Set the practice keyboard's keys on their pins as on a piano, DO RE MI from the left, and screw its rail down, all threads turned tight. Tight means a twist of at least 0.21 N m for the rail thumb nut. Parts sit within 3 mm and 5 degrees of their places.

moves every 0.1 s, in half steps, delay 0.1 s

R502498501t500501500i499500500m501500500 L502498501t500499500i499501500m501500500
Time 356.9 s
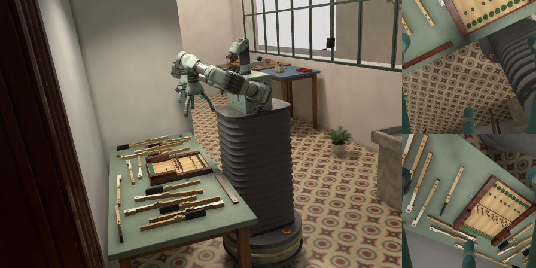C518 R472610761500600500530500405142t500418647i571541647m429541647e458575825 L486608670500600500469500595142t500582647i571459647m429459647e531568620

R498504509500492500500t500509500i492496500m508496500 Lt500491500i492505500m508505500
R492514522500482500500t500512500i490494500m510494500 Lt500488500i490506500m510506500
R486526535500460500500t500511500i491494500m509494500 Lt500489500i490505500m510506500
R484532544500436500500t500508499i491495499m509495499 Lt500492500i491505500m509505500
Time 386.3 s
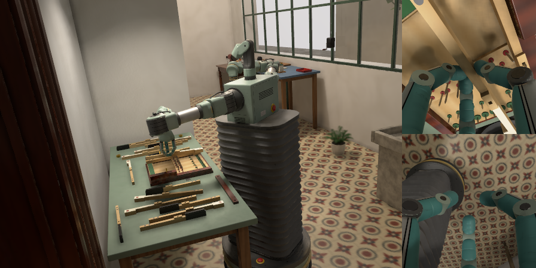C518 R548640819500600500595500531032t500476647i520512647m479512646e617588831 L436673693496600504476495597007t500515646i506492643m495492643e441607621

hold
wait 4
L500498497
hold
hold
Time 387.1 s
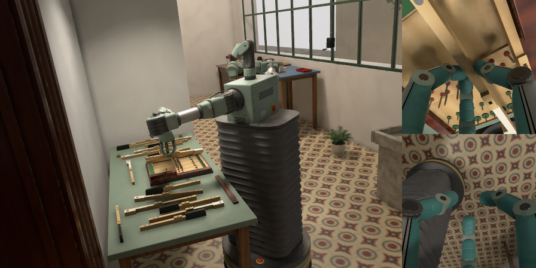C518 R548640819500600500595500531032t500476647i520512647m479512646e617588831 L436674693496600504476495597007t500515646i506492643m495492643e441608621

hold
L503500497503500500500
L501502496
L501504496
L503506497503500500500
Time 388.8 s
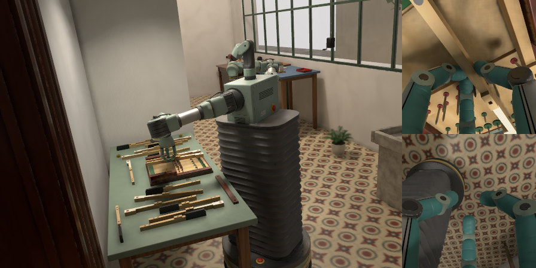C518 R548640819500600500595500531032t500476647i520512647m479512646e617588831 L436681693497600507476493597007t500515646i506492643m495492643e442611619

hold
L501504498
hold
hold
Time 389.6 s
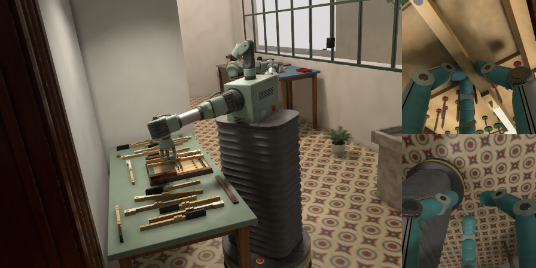C518 R548640819500600500595500531032t500476647i520512647m479512646e617588831 L436684693499600507476493597008t500516647i506492643m494492644e442612620

Lt500503499i503499499m497499499
Lt500503500i503499500m497499500
Lt500502500
Li505499502m494499502
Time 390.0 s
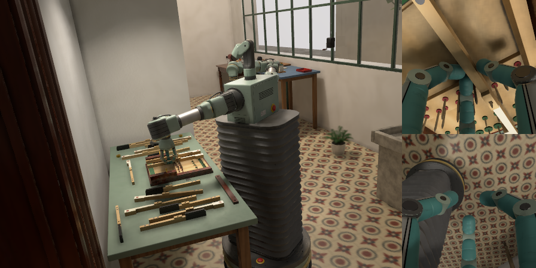C518 R548640819500600500595500531032t500476647i520512647m479512646e617588831 L436684693499600507476493597015t500520647i509490643m491490644e442612620

Lt500501500i506499502m493499502
Li507499502m493499502
Li505499502m495499502
hold
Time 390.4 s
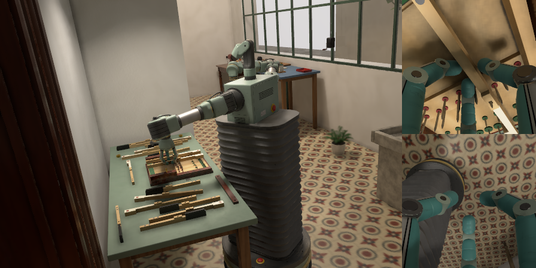C518 R548640819500600500595500531032t500476647i520512647m479512646e617588831 L436684693499600507476493597023t500521647i516489645m484490646e442612620

Li502500501m498500501
hold
L501490498m499500500
L501452498
L501408498
L503382500
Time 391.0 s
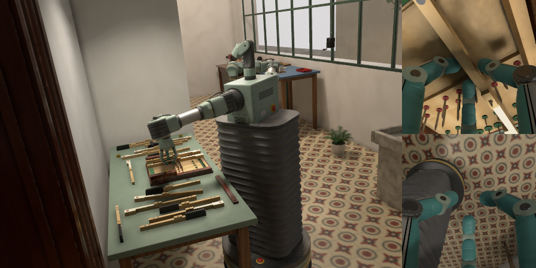C518 R548640819500600500595500531032t500476647i520512647m479512646e617588831 L436683693499600507476493597026t500521647i518489646m482489647e442611619

L503386500
L504420498
hold
hold
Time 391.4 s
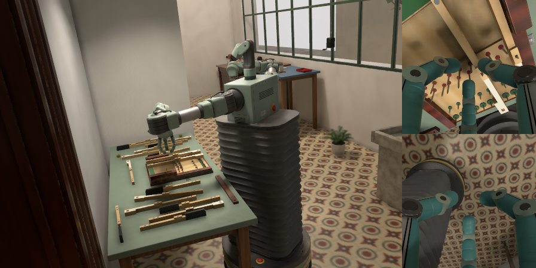C518 R548639819500600500595500531032t500476647i520512647m479512646e617588831 L436664693499600507476493597026t500521647i518489646m482489647e442604618

L501496498
hold
hold
B499499505
B498497519
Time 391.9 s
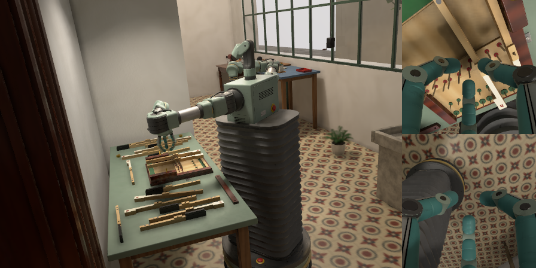C518 R548640819500600500595500531032t500476647i520512647m479512646e617588831 L436663693499600507476493597026t500521647i518489646m482489647e442604618

B496494538
B495492553
B494491557
B494493550
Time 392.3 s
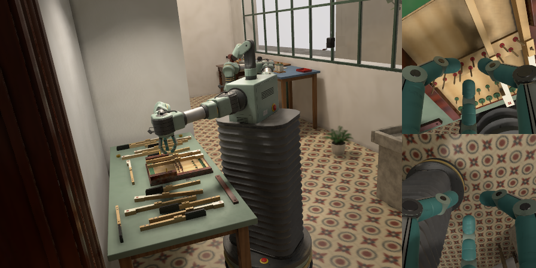C518 R539640817500600500592500539032t500476647i520512647m479512646e607588836 L439664682499600507467493594026t500521647i518489646m482489647e452604608

B496495534
B498498516
B500500511
B502501520
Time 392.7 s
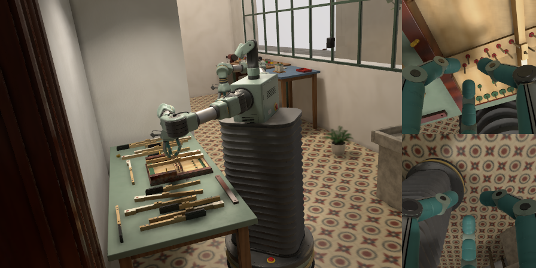C518 R530639814500600500587500549032t500476647i520512647m479512646e595588840 L444663669498600507457493590026t500521647i518489646m482489647e465604597

B503501537
B503500550
B503501561
B503501570
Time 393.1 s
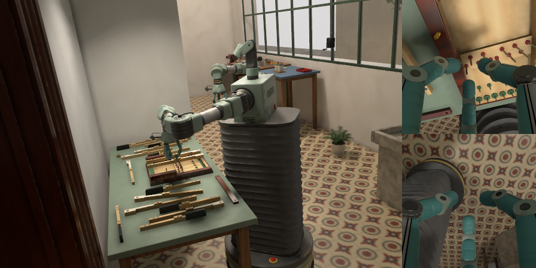C518 R518640811500600500583500557032t500476647i520512647m479512646e581588842 L446664658497600506449493586026t500521647i518489646m482489647e473604588

B503501576
B504501579
B504502579
B504502577
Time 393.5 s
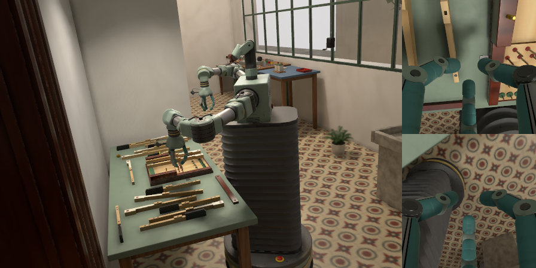C518 R495639798500600500569500572032t500476647i520512647m479512646e550588841 L456663633496600506433493573026t500521647i518489646m482489647e497604571

B503501571
B503501563
B503501552
B502501540
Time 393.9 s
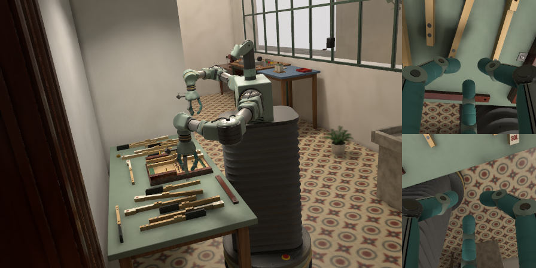C518 R474640780500600500553500585032t500476647i520512647m479512646e519588834 L470664611495600505419493558026t500521647i518489646m482489647e522604558

B501500526
hold
hold
hold
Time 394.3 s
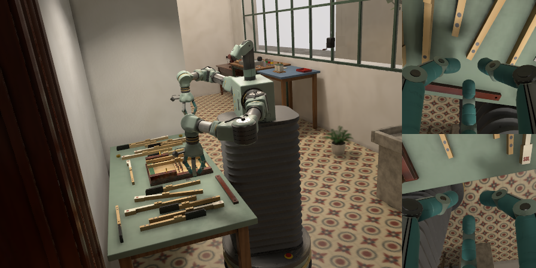C518 R467639772500600500546500589032t500476647i520512647m479512646e508588830 L477664603494600505414493551026t500521647i518489646m482489647e533604555

hold
hold
hold
L484502494500488500500t500503500i503499500m497499500
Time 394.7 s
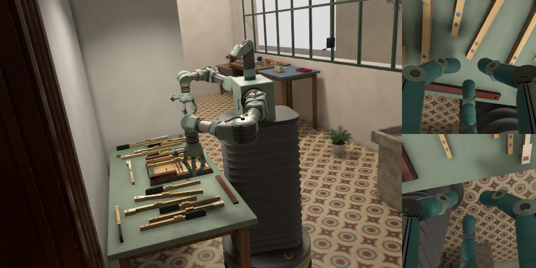C518 R467640772500600500546500589032t500476647i520512647m479512646e508588830 L476663604494600504415493551026t500521647i518489646m482489647e533604555

L465506489500474500500
L447512482498448499500m498499500
L439514479498426499500
L436514477498412499500
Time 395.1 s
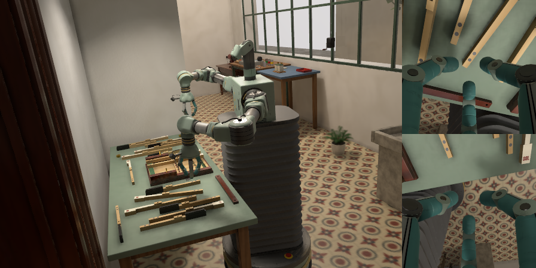C518 R467640772500600500546500589032t500476647i520512647m479512646e508588830 L471665602494600503407494536032t500524647i521489646m479488647e530605556

L437514478498404499500
L438514477500402497500
L438514477500402497500
L437514478500402497500
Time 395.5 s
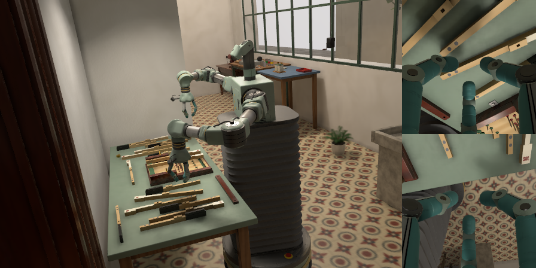C518 R467640772500600500546500589032t500476647i520512647m479512646e508588830 L460668598495600500401495484032t500524647i521488646m479488647e523608559

L437514478500402497500
L437514478501402498500
L437514478501402498500
L437514478501402498500
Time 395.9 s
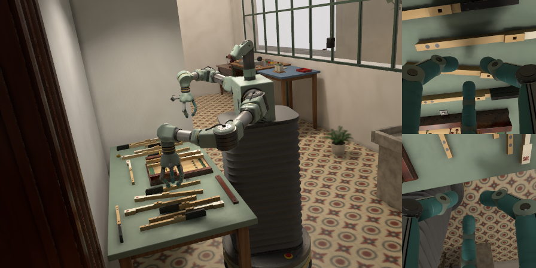C518 R467640772500600500546500589032t500476647i520512647m479512646e508588830 L450670594498600499425497434032t500524647i521488646m479488647e515611563

L437512478501402498500
L440514478501402498500
L438514477500404500500
L438514477502406501500
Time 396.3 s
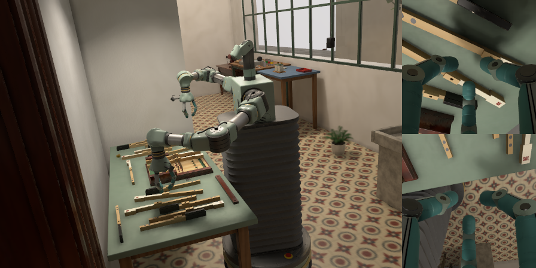C518 R467640772500600500546500589032t500476647i520512647m479512646e508588830 L439673590500600499471499404032t500524647i521488646m479488647e508614569

L438514477502412501500
L444512479502432501500
L453510484502456501500
L471506488500478500500
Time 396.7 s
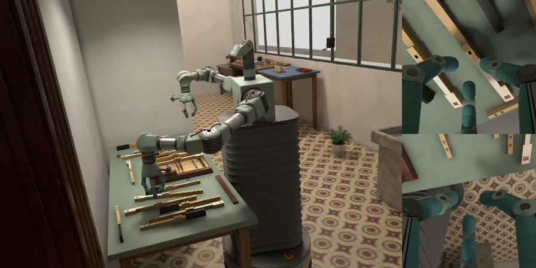C518 R467640772500600500546500589032t500476647i520512647m479512646e508588830 L429676586500600500517500401032t500524647i521488646m479488647e500617575

hold
hold
hold
hold
L502512501
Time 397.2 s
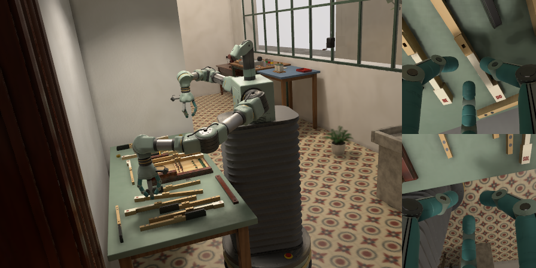C518 R467640772500600500546500589032t500476647i520512647m479512646e508588830 L426677585501600500523500403032t500524647i521488646m479488647e496617579

L503530503
L503554503
L503568503
L503564503
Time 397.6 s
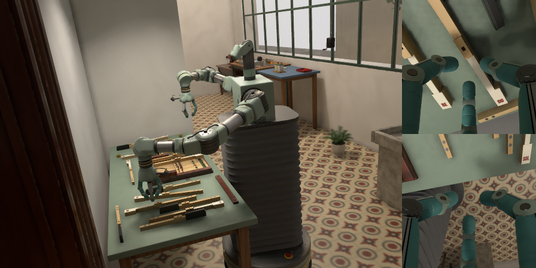C518 R467640772500600500546500589032t500476647i520512647m479512646e508588830 L426681586501600500523500403032t500524647i521488646m479488647e496620579

L503550503
L504526501
L503510500
hold
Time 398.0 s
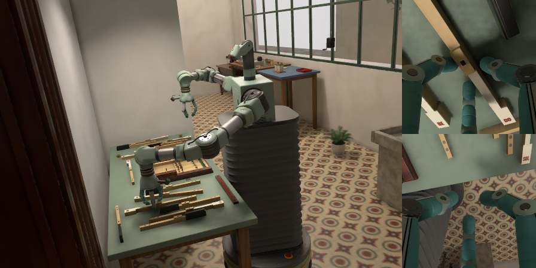C518 R467640772500600500546500589032t500476647i520512647m479512646e508588830 L426690586501600500523500403032t500524647i521488646m479488647e496625581

Lt500496500i497501500m504502500
Lt500488500i490505500m510506500
Lt500493497i491505496m509505496
Lt500498500i498501500m502501500
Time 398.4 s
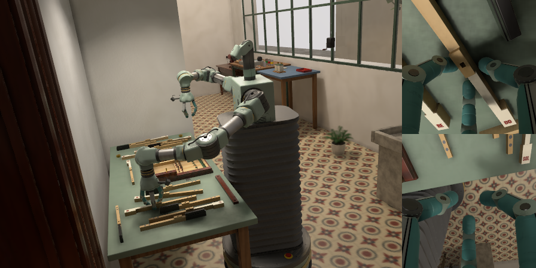C518 R467640772500600500546500589032t500476647i520512647m479512646e508588830 L426690586500600500523500403025t500520647i518489647m482490647e496625581

Li497503500m499500500
Lt500501501i499501502
Li497502501
Lt500493497i493505496m508505496
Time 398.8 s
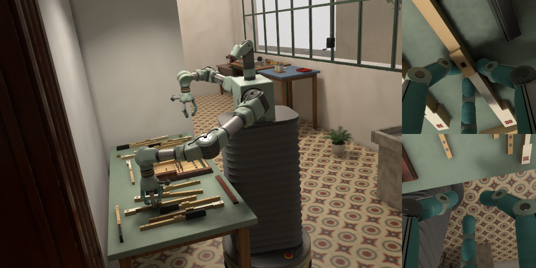C518 R467640772500600500546500589032t500476647i520512647m479512646e508588830 L426690586500600500523500403019t500519647i513492647m485491647e496625581

Lt500482491i481512486m521512487
Lt500473484i471517475m530518476
L503494500t500473483
L503476500t500473484m523516480
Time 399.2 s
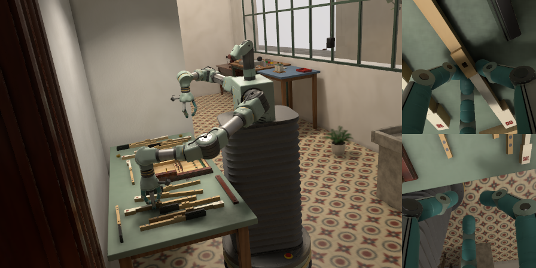C518 R467640772500600500546500589032t500476647i520512647m479512646e508588830 L426691586500600500523500403007t500517646i506493643m494493643e496625581

L503458500i477517479m523517479
L502442501t500473483i476518478m524518478
L502440501t500474484
L502454501m523518479
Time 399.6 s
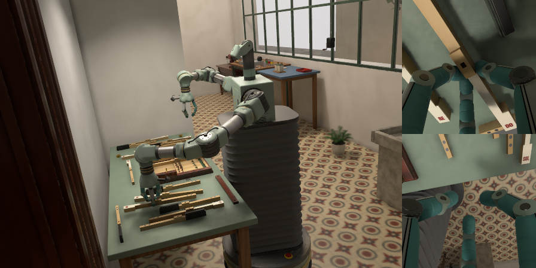C518 R467640772500600500546500589032t500476647i520512647m479512646e508588830 L426686586500600500523500403006t500516645i505493643m495493642e497622580

Li477518478
hold
Li477518479
hold
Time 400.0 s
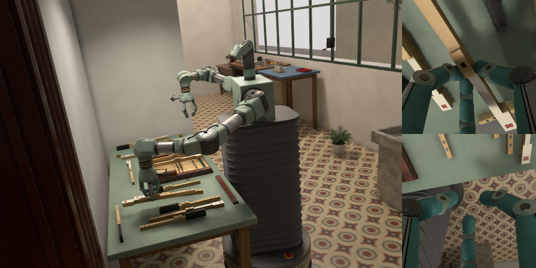C518 R467640772500600500546500589032t500476647i520512647m479512646e508588830 L426680586500600500523500403006t500516645i505493643m495493642e497619579

hold
L504472501m523517479
L505448504500506500500
L508422512500528500500
L516414524500552500500
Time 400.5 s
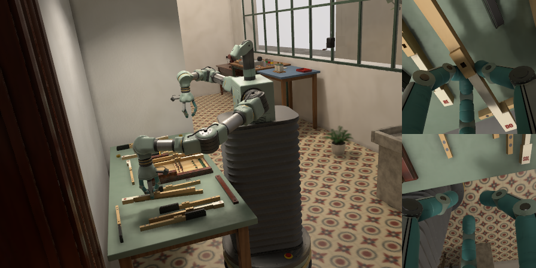C518 R467640772500600500546500589032t500476647i520512647m479512646e508588830 L426676586500600500521500402006t500516645i505493643m495493642e497618579

L523426541498570499500
L528446553500580497500
L532470561498582496500m523517480
L534484565500584497500
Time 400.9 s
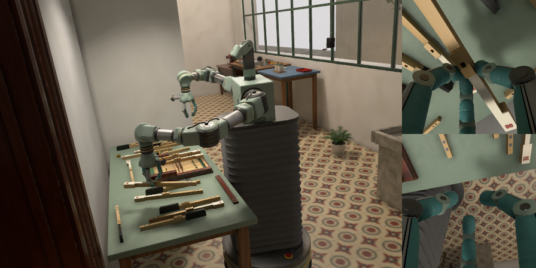C518 R467639772500600500546500589032t500476647i520512647m479512646e508588830 L429665592501600499483499401006t500516645i505493643m495493642e498610576

L536494569500584497500i477517479
L536496569498584499500
L537496568498582499500
L537496568498582499500t500475485m522517480
